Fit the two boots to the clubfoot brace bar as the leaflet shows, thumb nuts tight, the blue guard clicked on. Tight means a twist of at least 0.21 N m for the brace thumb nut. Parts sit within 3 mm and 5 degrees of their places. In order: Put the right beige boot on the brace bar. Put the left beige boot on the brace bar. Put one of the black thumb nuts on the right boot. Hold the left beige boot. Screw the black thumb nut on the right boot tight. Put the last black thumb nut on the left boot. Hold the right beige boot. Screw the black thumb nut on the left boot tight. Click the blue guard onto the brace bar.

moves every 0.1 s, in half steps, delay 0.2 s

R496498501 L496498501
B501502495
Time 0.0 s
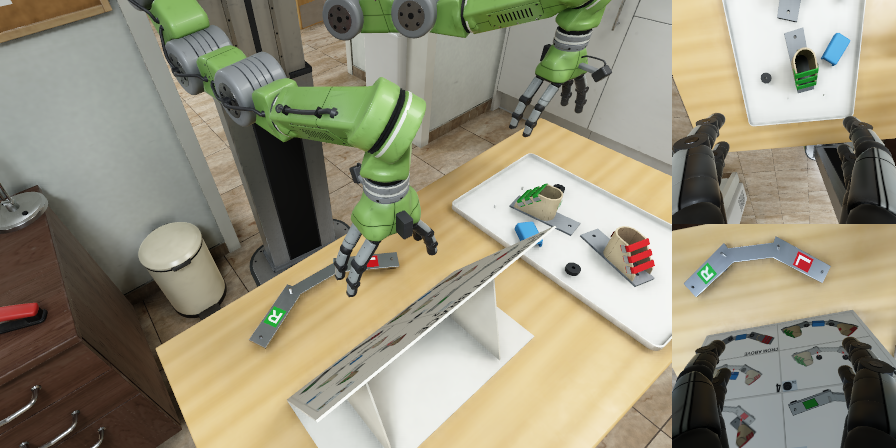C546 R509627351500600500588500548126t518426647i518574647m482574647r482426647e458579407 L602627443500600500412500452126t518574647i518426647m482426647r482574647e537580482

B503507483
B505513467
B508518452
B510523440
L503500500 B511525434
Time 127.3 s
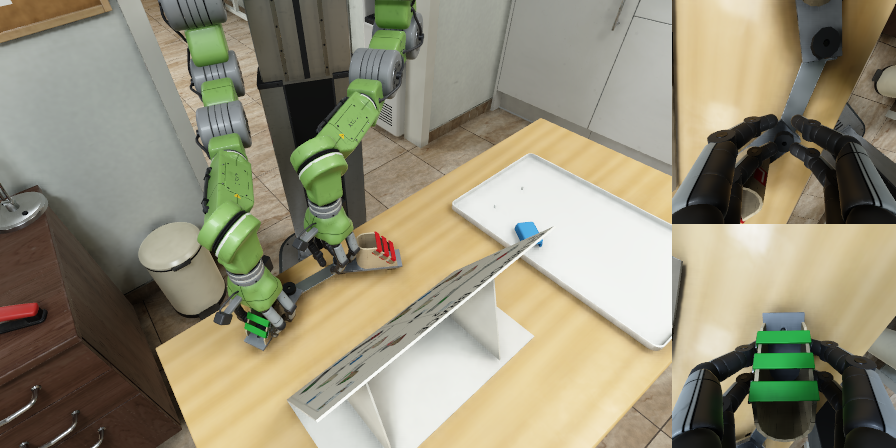C546 R451671353501600500411501546039t518473645i518528646m482528646r482473645e434610428 L484666384499600500420499559014t518515647i518485647m482485647r482515646e512602456

Ri501451471m501450471r501548473 L493510519499618498500r500501501
Ri501451471m501450471r501548473 L497510521500624500500
Ri501451471m501450471r501548473 L503510521500624500500
Ri501451471m501450471r501548473 L507508520500624500500
Ri501451471m501450471r501548473 L510508521500624500500
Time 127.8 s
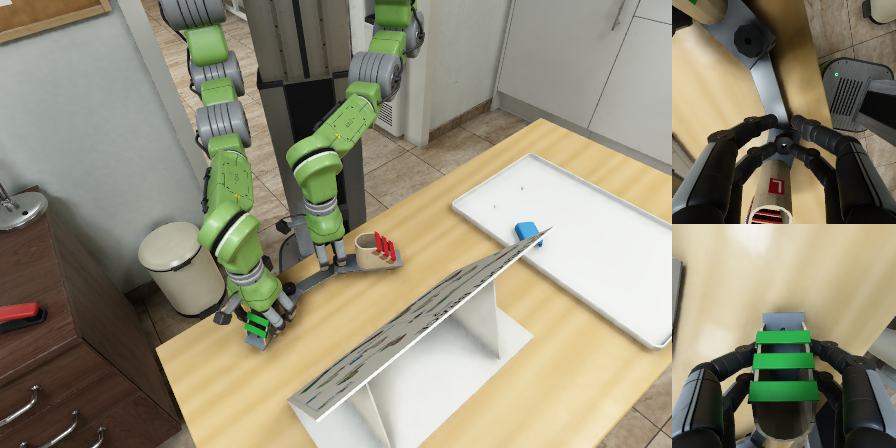C546 R451671353501600500411501546039t518473645i518528645m482528646r482473645e434610428 L482666387500600500497500600014t518515647i518485647m482485647r482515646e512606459

Ri501451471m501450471r501548473 L512504516500606500500r500501502
Ri501451471m501450471r501548473 L504494505500522500500
Ri501451471m501450471r501548473 L496486493500434500500r500503502
Ri501451471m501450471r501548473 L493486485500392500500r500502501
Ri501451471m501450471r501548473 L496494483500382500500r500500499
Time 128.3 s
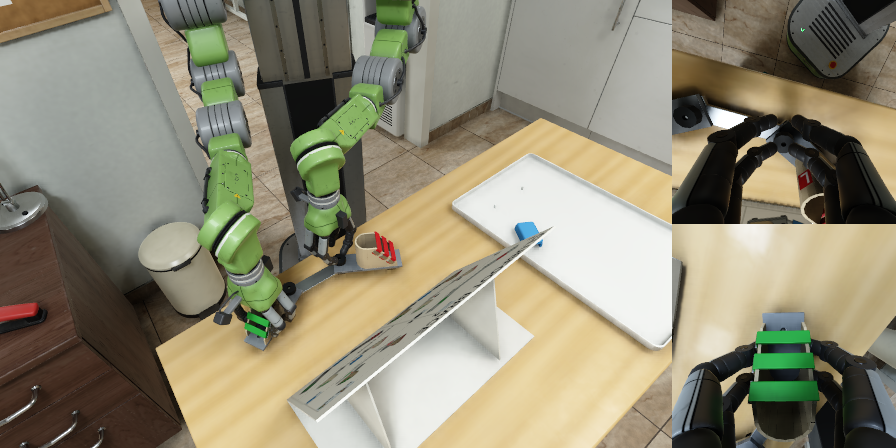C546 R451671353501600500411501546039t518473645i518528645m482528646r482473645e434610428 L483665390500600500555500583014t518515647i518485647m482485647r482515647e513606460

Ri501451471m501450471r501548473 L501498483500380500500
L505500485498378501500
L508502485498380501500
L511506488500388500500
L508512493500430500500
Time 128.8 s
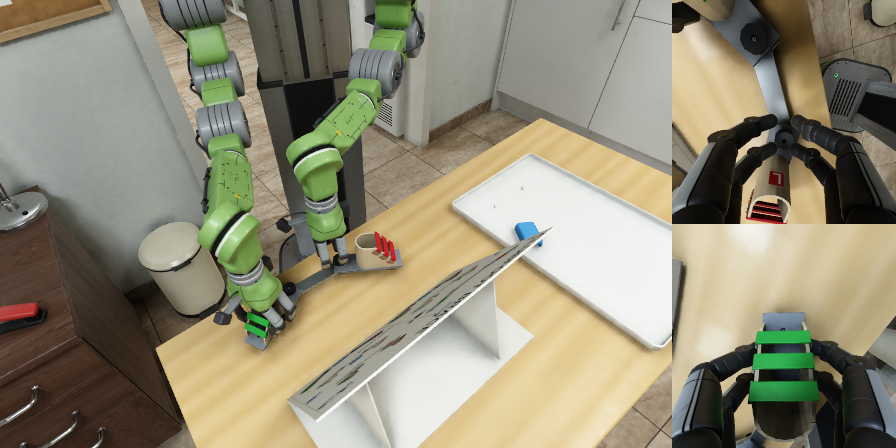C546 R451671353501600500411501546039t518473645i518528645m482528646r482473645e434610428 L483664385500600500450500587014t518515647i518485647m482485647r482515646e512602457

L502516499500484500500
L495510507498546501500
L491508514498596501500r500500501
L493508519499618498500
L497508521499622498500
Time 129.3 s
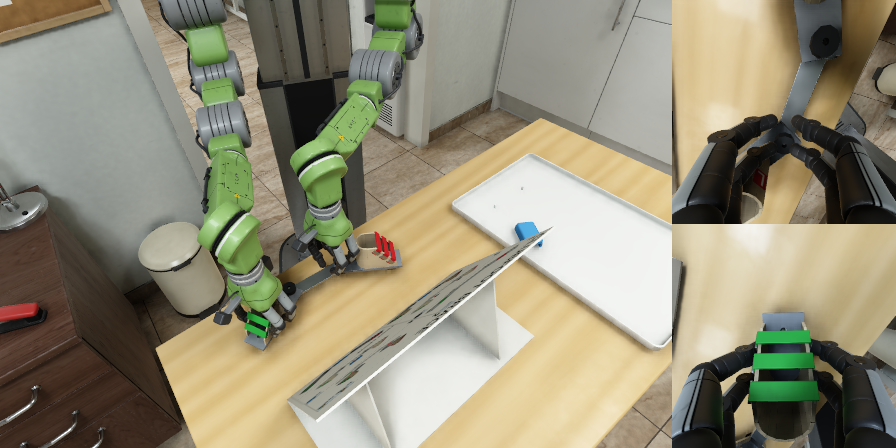C546 R451671353501600500411501546039t518473645i518528645m482528646r482473645e434610428 L483666384499600500435499576014t518515647i518485647m482485647r482515646e512603456

L501508520500624500500r500501502
L506508522500624500500
L509508519500622500500
L512504516500606500500
L505496506500524500500
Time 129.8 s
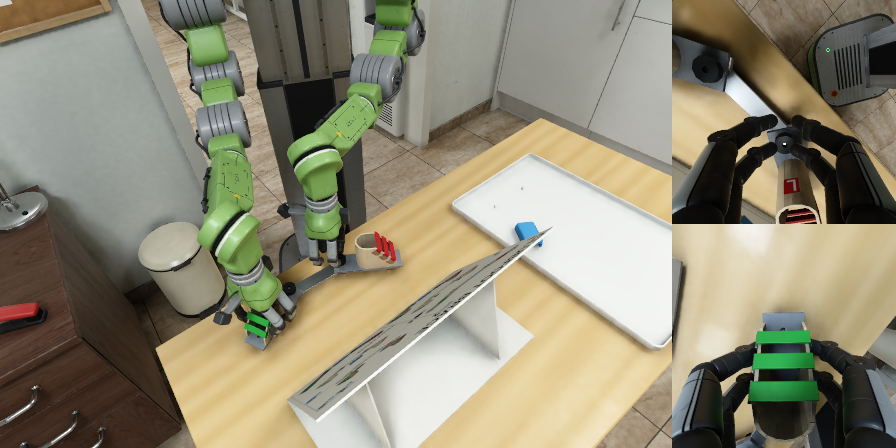C546 R451671353501600500411501546039t518473645i518528645m482528646r482473645e434610428 L482666389500600500540500591014t518515647i518485647m482485647r482515646e513607460

L496486493500434500500
L493486485500390500500
L496492483501382502500
L501500483500380500500r500500499
L504502483500380500500
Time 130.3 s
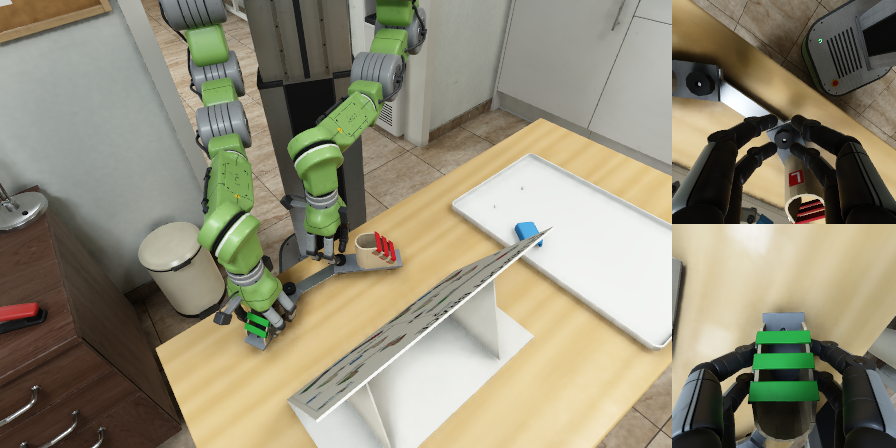C546 R451671353501600500411501546039t518473645i518528645m482528646r482473645e434610428 L482664388500600500516500599014t518515647i518485647m482485647r482515647e512604459

L508502485498380501500
L511506488500388500500
L508512493500430500500
L502514499500482500500
L495510507498546501500
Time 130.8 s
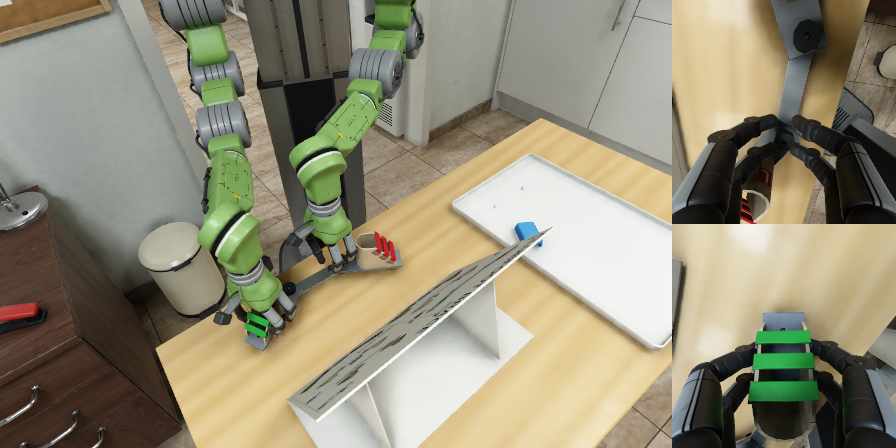C546 R451671353501600500411501546039t518473645i518528645m482528646r482473645e434610428 L484666384500600500422499562014t518515647i518485647m482485647r482515646e512601456

L491508514497596500500r500500501
L493508519499618498500
L497510521499622498500
L503508521500624500500
L506508522500624500500r500500502
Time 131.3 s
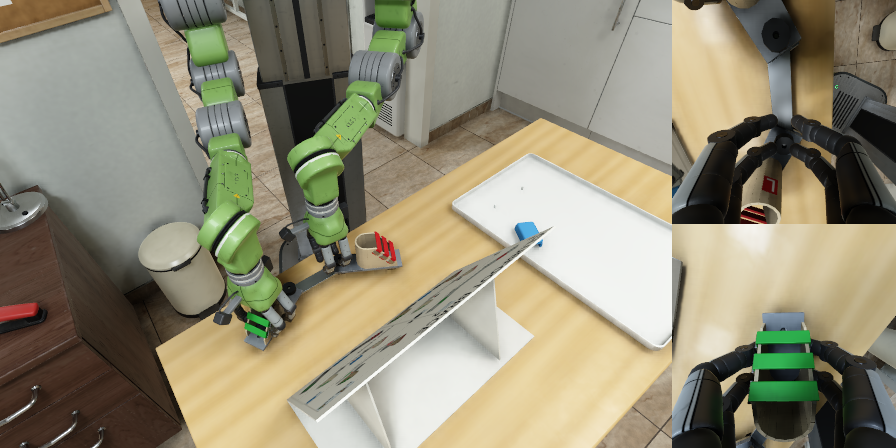C546 R451671353501600500411501546039t518473645i518528645m482528646r482473645e434610428 L482666386500600500474500597014t518515647i518485647m482485647r482515646e512605458

L509508519500622500500
L512504516500606500500
L504496505500524500500
L496486493500434500500
L493486485501390502500
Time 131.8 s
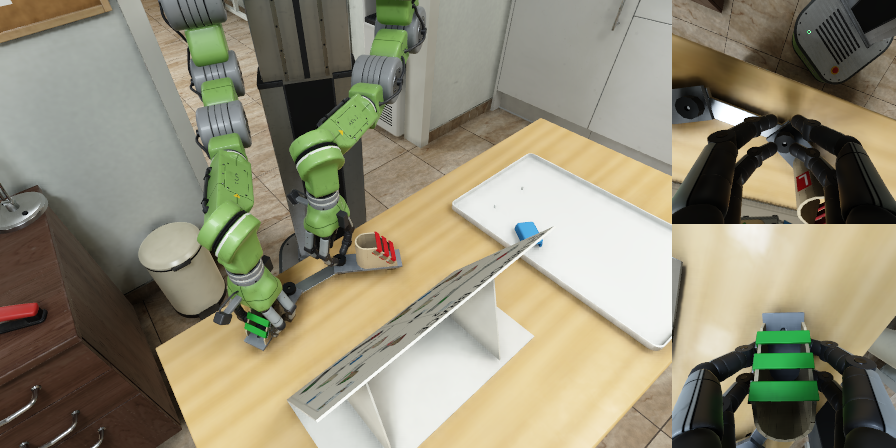C546 R451671353501600500411501546039t518473645i518528645m482528646r482473645e434610428 L483666391500600500566501575014t518515647i518485647m482485647r482513646e514608461

L496492483501382502500r500500499
L501500483500380500500r500500499
L505502485500380500500
L508502485500380500500
L511506488500388500500
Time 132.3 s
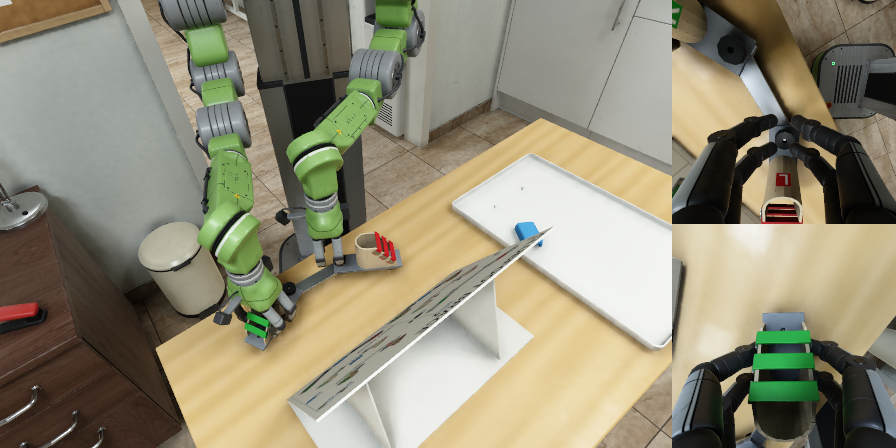C546 R451671353501600500411501546039t518473645i518528645m482528646r482473645e434610428 L483665386500600500471500596014t518515647i518485647m482485647r482515647e512602457

L508512493500430500500
L503516500500484500500
L495510507497546500500
L491508514497596500500
L492510518500618500500
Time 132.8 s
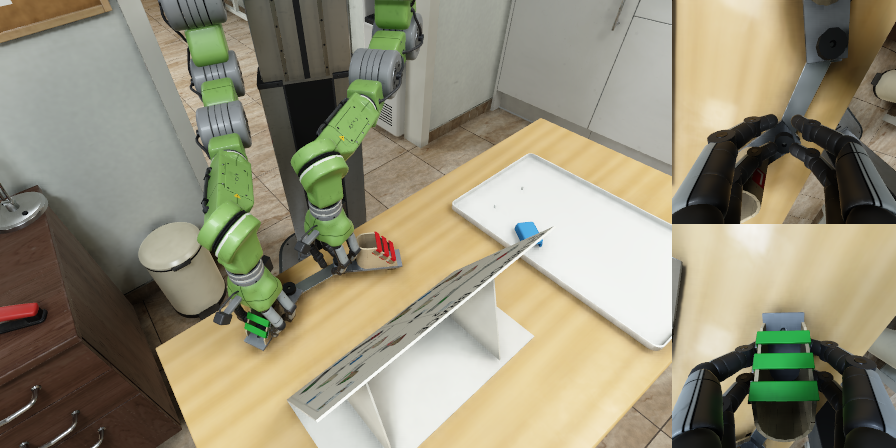C546 R451671353501600500411501546039t518473645i518528645m482528646r482473645e434610428 L484666384499600500423499564014t518515647i518485647m482485647r482515646e512602456

L497510521500622500500
L501508523499624498500r500501502
L506508522499624498500
L509506519500624500500
L512506516500614500500
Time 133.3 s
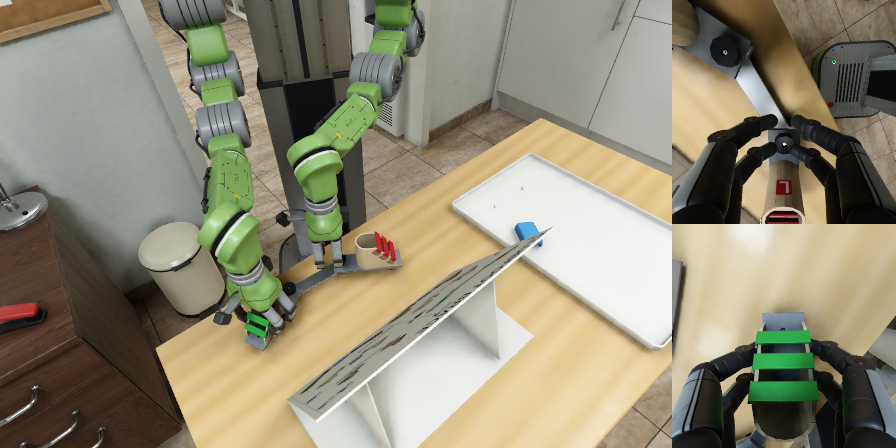C546 R451671353501600500411501546039t518473645i518528645m482528646r482473645e434610428 L482666388500600499519501598014t518515647i518485647m482485647r482514646e513606460

L509506511500574500500
Lr500502502
hold
hold
Re498500501 L497496497501454502500r500503502e498514491
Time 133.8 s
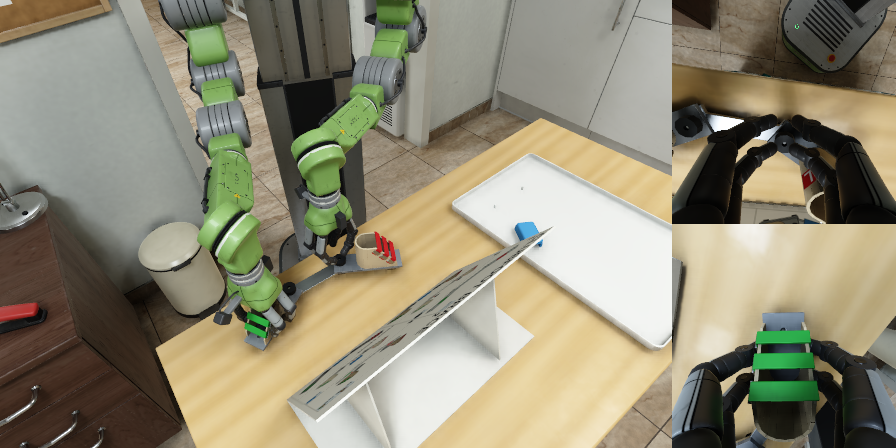C546 R451671353501600500411501546039t518473645i518528645m482528646r482473645e434610428 L484666391500600499575501567014t518515647i518485647m482485647r482514646e514609462

L494486490501404502500
L494486484501382502500
L496492483500380500500r500500499
L500500484500380500500r500499499
L504502483500380500500
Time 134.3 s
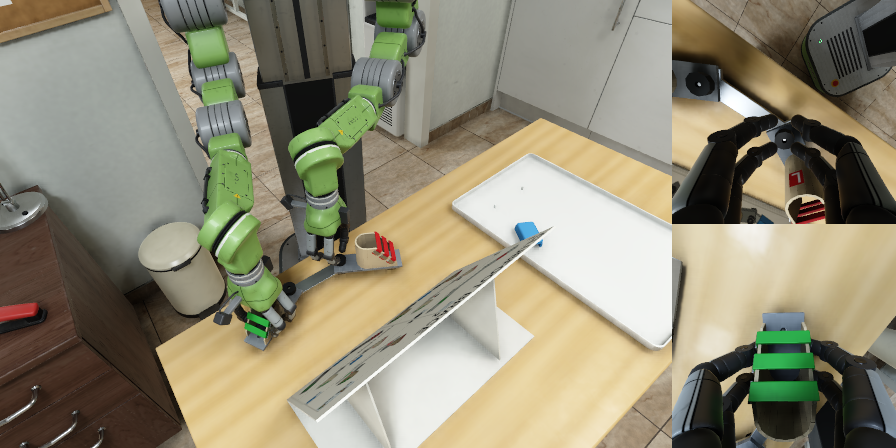C546 R451671353501600500411501546039t518473645i518528645m482528646r482473645e434609428 L483664388499600500516500599014t518515647i518485647m482485647r482517648e512606459

L508502485500380500500r500499499
L511506488500388500500
L508512493498430501500
L503516500498482501500
L495510507500546500500
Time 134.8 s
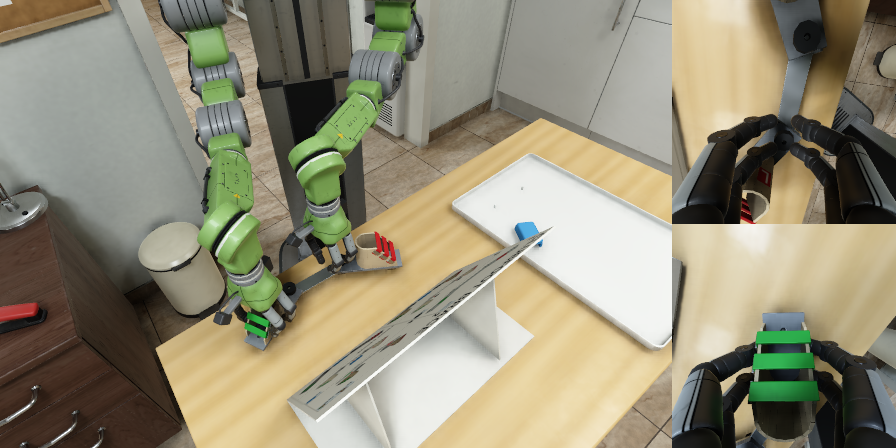C546 R451671353501600500411501546039t518473645i518528645m482528646r482473645e434609428 L484666384500600500422499562014t518515647i518485647m482485647r482515646e512602456

L491508514499596498500
L492508518499618498500
L497508521500622500500r500501502
L503508521500624500500
L506508522500624500500
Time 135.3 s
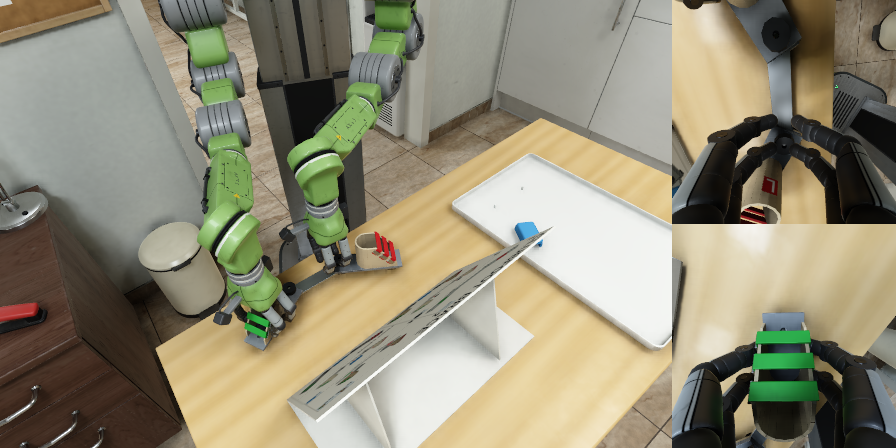C546 R451671353501600500411501546039t518473645i518528645m482528646r482473645e434609428 L482666386500600500474500597014t518515647i518485647m482485647r482514645e512605458

L510508521500624500500
L512504516500608500500r500502502
L504494505500524500500
L496486493500434500500
L493486485500390500500
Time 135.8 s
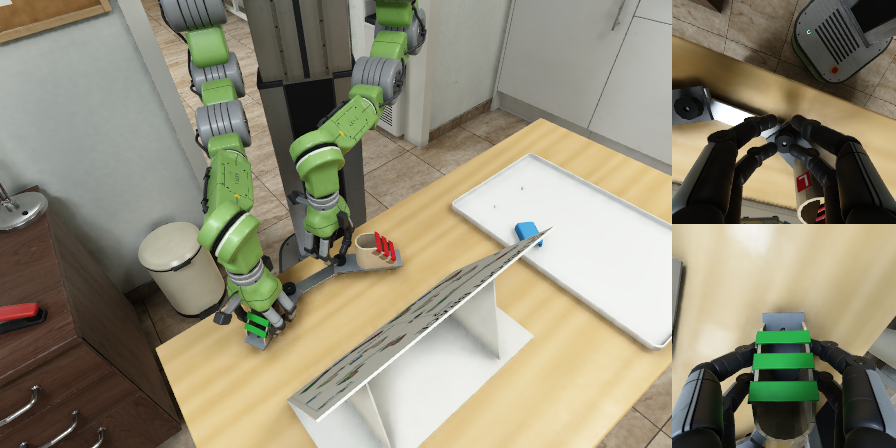C546 R451671353501600500411501546039t518473645i518528645m482528646r482473645e434609428 L483666391500600500567500574014t518515647i518485647m482485647r482513646e513609461

L496494483501380502500r500500499
L501498483501380502500
L505500485500380500500r500499499
L508502485499380498500
L511508488500388500500
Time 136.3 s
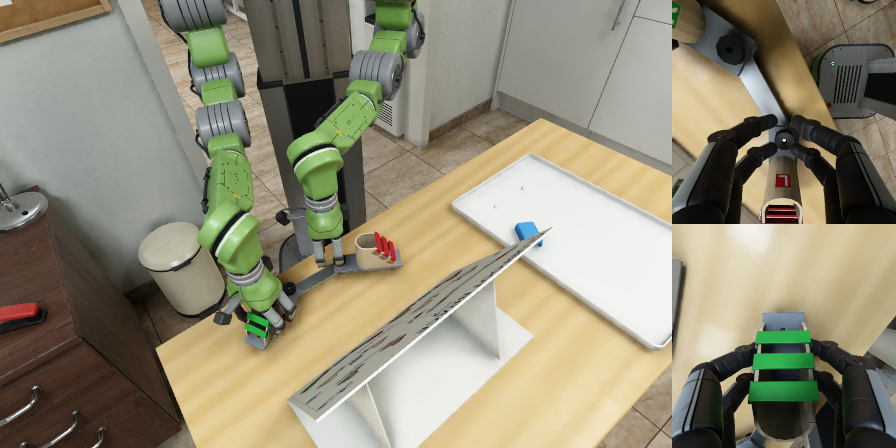C546 R451671353501600500411501546039t518473645i518528645m482528646r482473645e434609428 L483664386499600500472499596014t518515647i518485647m482485647r482515647e512603457

L508512493500430500500
L503516500498482501500
L495510507497546500500
L491510514499596498500
L492508518500618500500
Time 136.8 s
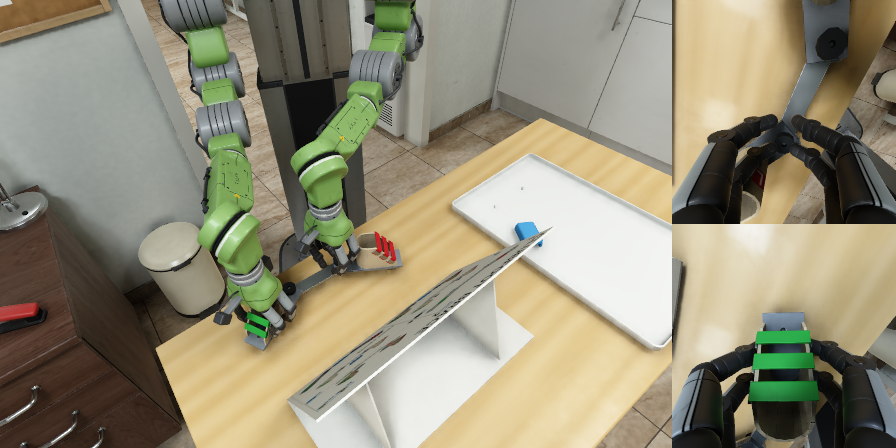C546 R451671353501600500411501546039t518473645i518528645m482528646r482473645e434609428 L484666384499600500423499564014t518515647i518485647m482485647r482515646e512603456

L497508521500622500500
L503508521499624498500r500501502
L506508522500624500500
L510506521500624500500
L512504516500606500500
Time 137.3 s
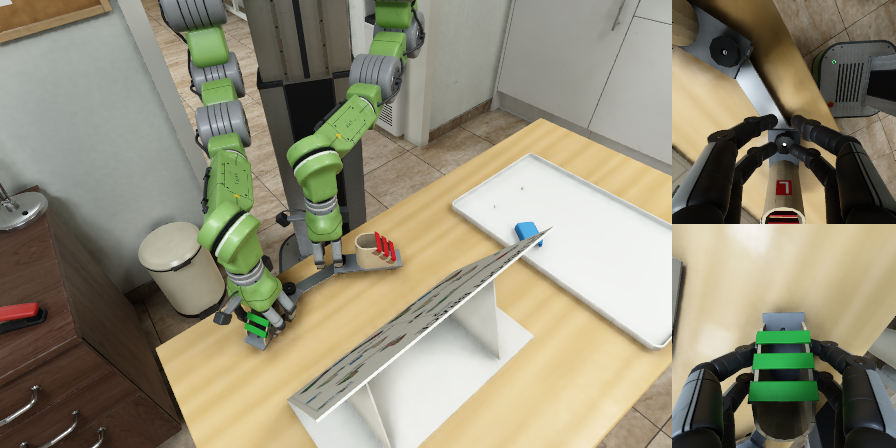C546 R451671353501600500411501546039t518473645i518528645m482528646r482473645e434609428 L482666388500600500519501598014t518515647i518485647m482485647r482514646e513607460

L504496505500524500500r500502502
L496486493501434502500
L493486485501390502500r500502501
L496492483500380500500r500500499
L501498483500380500500
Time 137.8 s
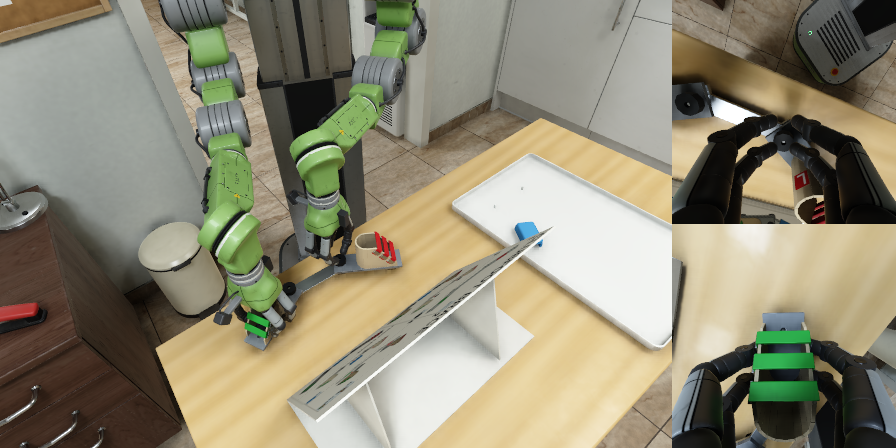C546 R451671353501600500411501546039t518473645i518528645m482528646r482473645e434609428 L483665389499600500537500593014t518515647i518485647m482485647r482516648e513606460

L504502483500380500500
L508504485500380500500
L511506488500388500500
L508510493500430500500
L503516500500482500500
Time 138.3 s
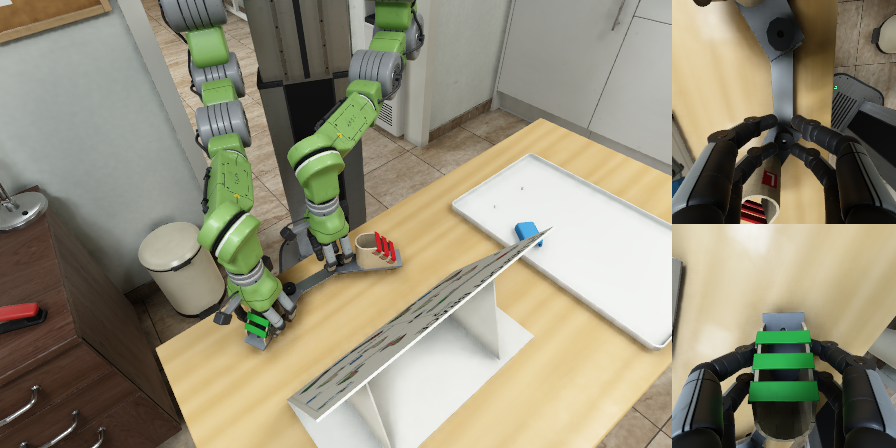C546 R451671353501600500411501546039t518473645i518528645m482528646r482473645e434609428 L484665384500600500433500574014t518515647i518485647m482485647r482515647e512602456

L495512507498546501500
L491506514497596500500
L492508518499618498500r500499500
L494506521500624500500
L500506521500624500500
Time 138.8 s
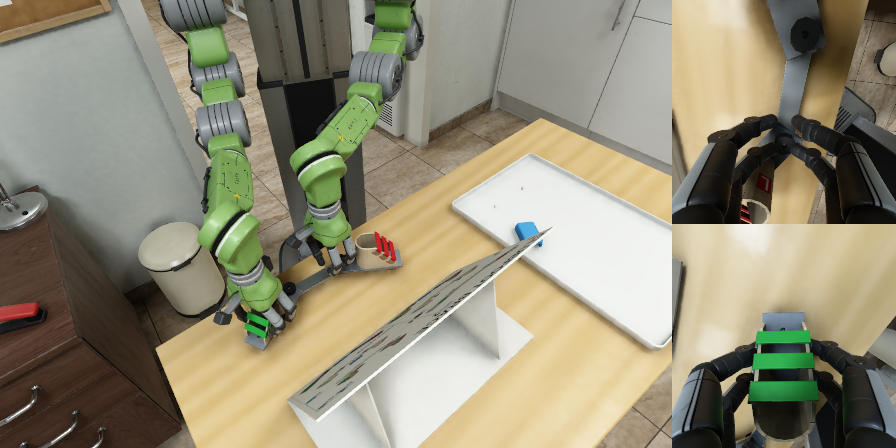C546 R451671353501600500411501546039t518473645i518528645m482528646r482473645e434609428 L483667385500600499453500589014t518515647i518485647m482485647r482516646e512605457

L504506520500622500500
L509504519500622500500r500498501
L512502516500606500500
L504492505500524500500
L496484493500434500500r500498500
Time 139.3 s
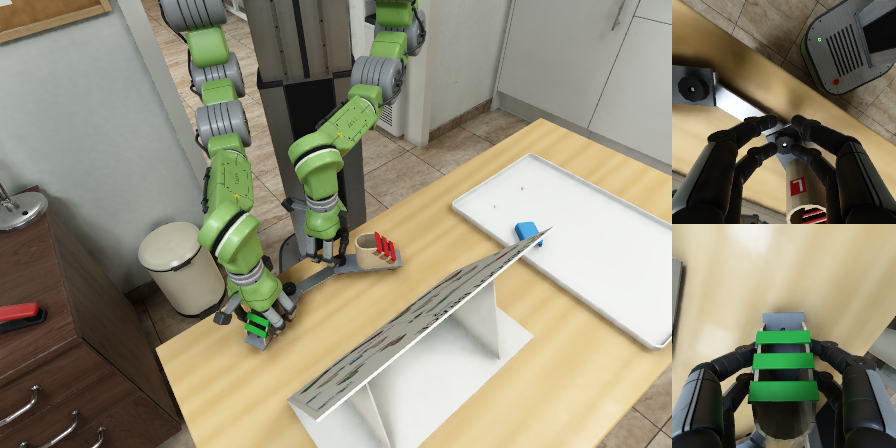C546 R451671353501600500411501546039t518473645i518528645m482528646r482473645e434609428 L483667390500600500558501581014t518515647i518485647m482485647r482516647e514609461

L493486485501392502500
L496494483501382502500r500500499
L501498483500380500500
L504500483500380500500r500501500
L508502485500380500500
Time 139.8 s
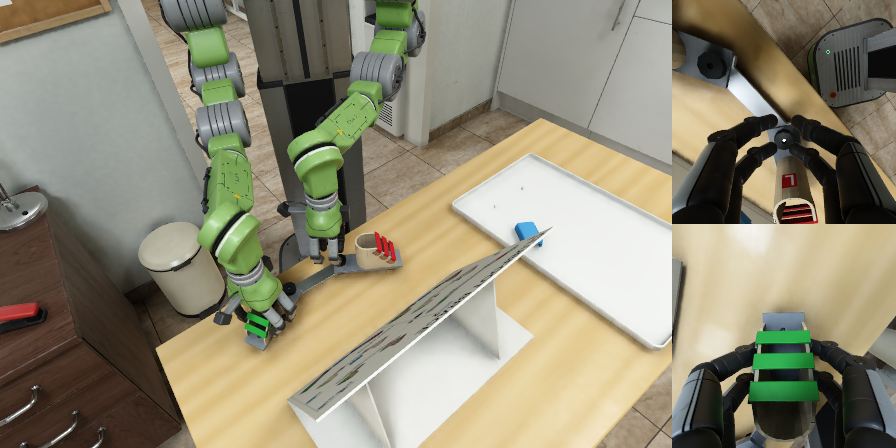C546 R452671353501600500411501546039t518473645i518528645m482528646r482473645e434609428 L482665387499600500493500600014t518515647i518485647m482485647r482514647e512604458

L511506488500388500500
L508512493500428500500
L503516500500482500500
L495512507497546500500
Rt501534485i499451472m499450471r499548473 L491510514497596500500
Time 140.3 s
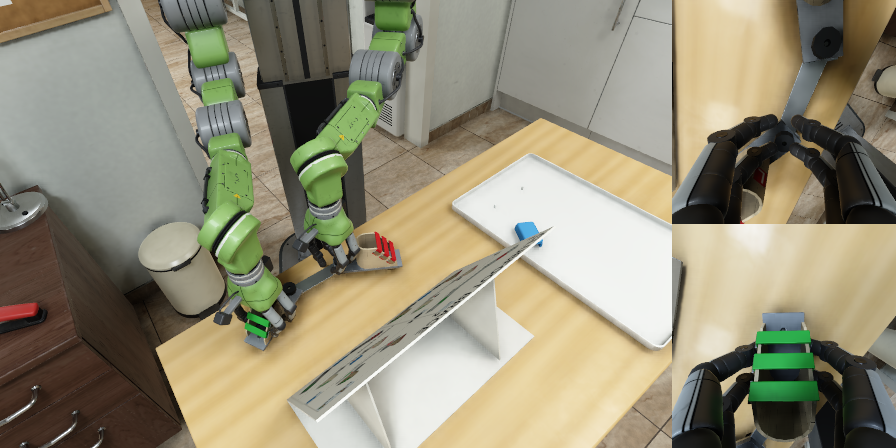C546 R452671353501600500411501546039t518473645i518528645m482528646r482473645e434609428 L484666384499600500419499559014t518515647i518485647m482485647r482515646e512602455

L493510519500618500500r500501501
L498508523502624499500
L501508523499624498500r500503502
L504508523500624500500
L510506521500624500500r500504503
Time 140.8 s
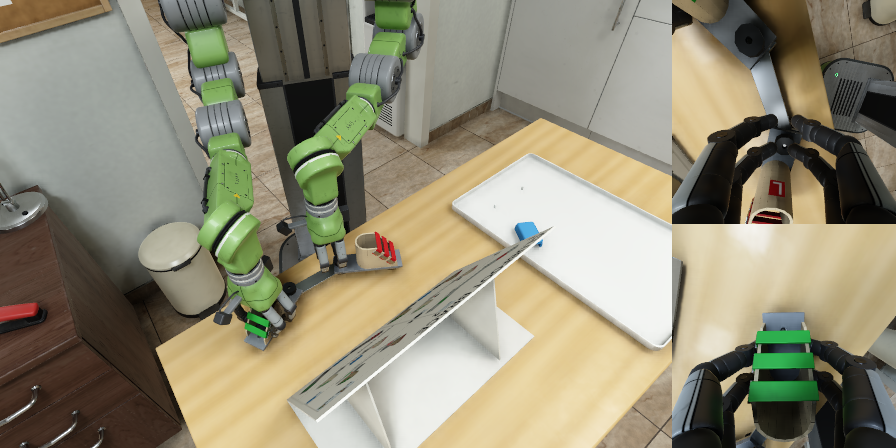C546 R452671353501600500411501546039t519473645i518528645m482528645r482473645e434609428 L482667387500600500496500600014t518515647i518485647m482485647r482513645e512606459

L513504518500616500500r500505503
L511504512500574500500r500506503
hold
Lr500507503
hold
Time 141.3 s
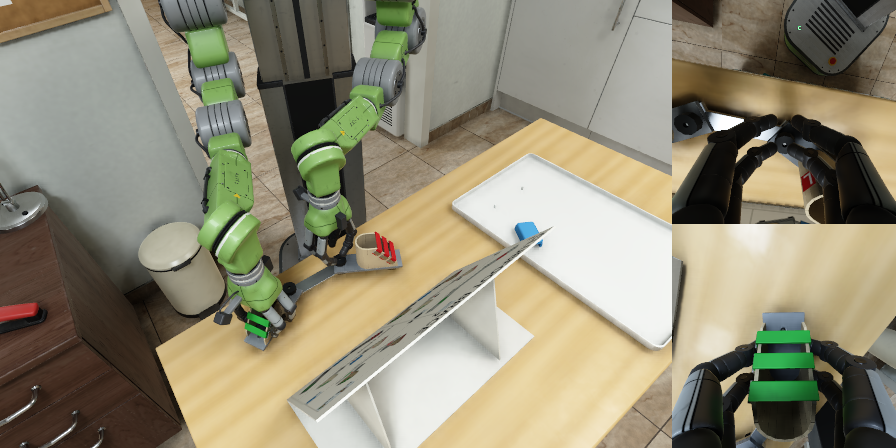C546 R452671353501600500411501546039t519473645i518528645m482528645r482473645e434609428 L484667391499600499575501567014t518515647i518485647m482485647r482512646e514610462

L501504502502494499500r500508503
L497496497502452499500
L495486491501408502500r500509503
L494486487501386502500
L496492483500380500500r500498499
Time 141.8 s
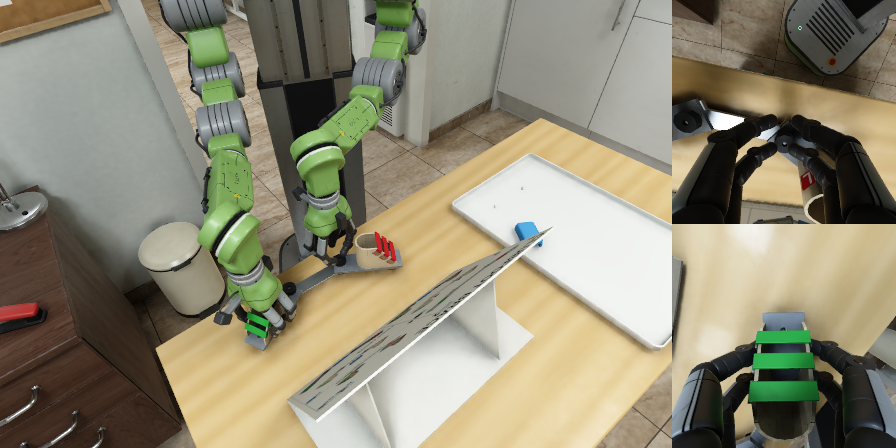C546 R452671353501600500411501546039t519473645i518528645m482528645r482473645e434609428 L483666390500600500556500583014t518515647i518485647m482485647r482517648e513607460

L500500482500380500500r500495498
L504502483500380500500
L508502485500380500500
L511506488500388500500
L508512493499430498500
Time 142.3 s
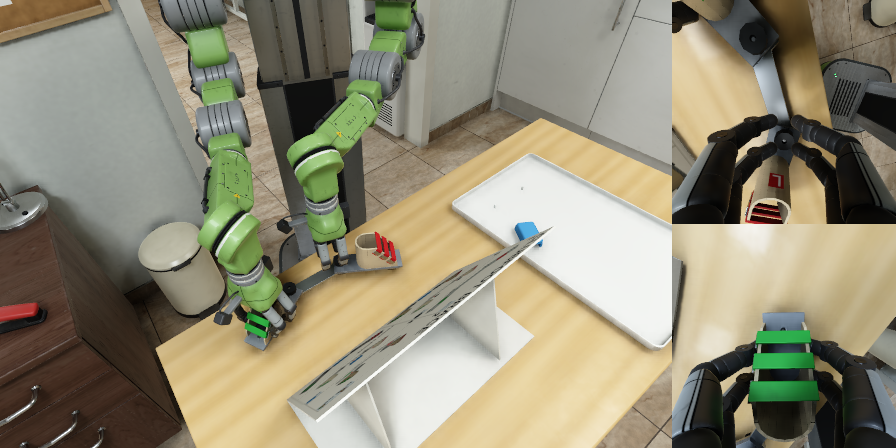C546 R452671353501600500411501546039t519473645i518528645m482528645r482473645e434609428 L483665385500600501451499587014t518515647i518485647m482485647r482516647e512602456

L503516500497482500500
L495510507498546501500
L491508514500596500500r500499500
L492508518500618500500
L494508521500622500500
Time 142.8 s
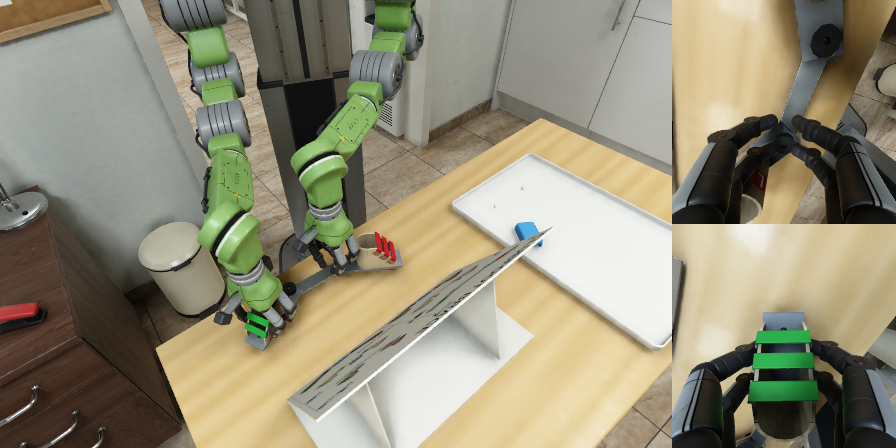C546 R452671353501600500411501546039t519473645i518528645m482528645r482473645e434609428 L483667384499600500435500576014t518515647i518485647m482485647r482516647e512604456

L500508521500624500500r500498500
L506508522500624500500
L510506521500624500500
L513504518500616500500
L509504511500574500500r500497501
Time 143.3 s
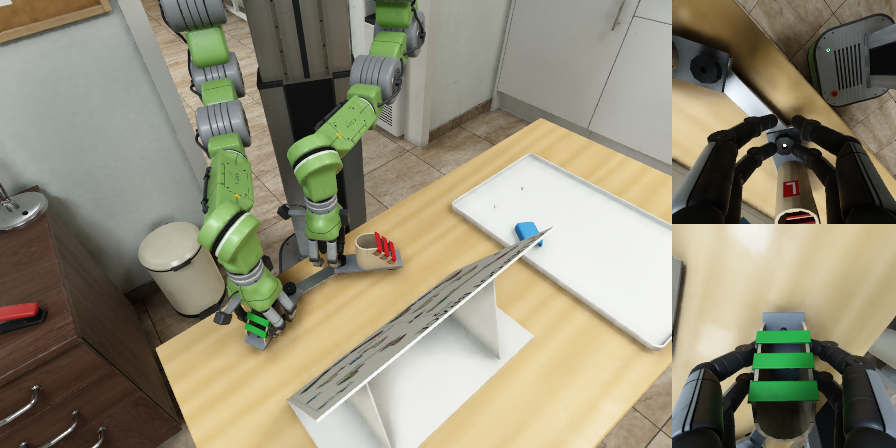C546 R452671353501600500411501546039t519473645i518528645m482528645r482473645e434609428 L482667389500600500540501592014t518515647i518485647m482485647r482517646e513608461

hold
hold
Lr500498500
L500504500501494502500t500502500i500498500m500498500r500501500
L496498495501452502500t500508500i500492500m500492500r500507500
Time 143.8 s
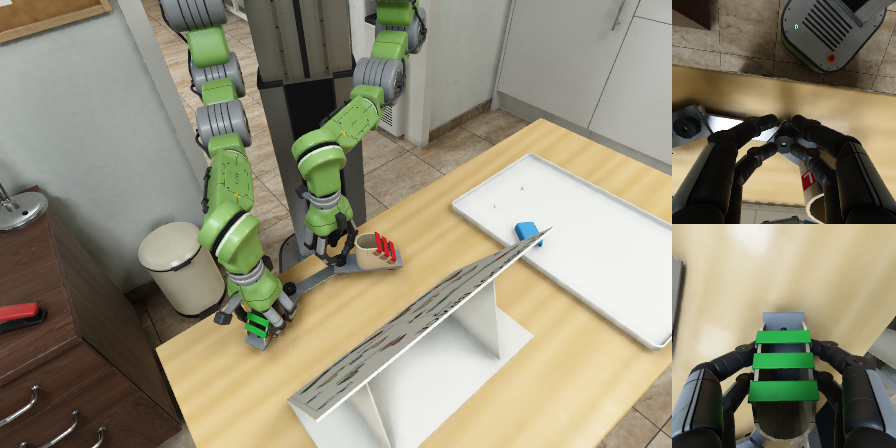C546 R452671353501600500411501546039t519473645i518528645m482528645r482473645e434609428 L484667391500600499575500567014t518515647i518485647m482485647r482515647e514610462

L492492488500408500500t500510500i500490500m500489500r500512500
L493492485500386500500
L494494484500380500500m500496500r500506500
L500498484500380500500r500501500
L504498483500380500500
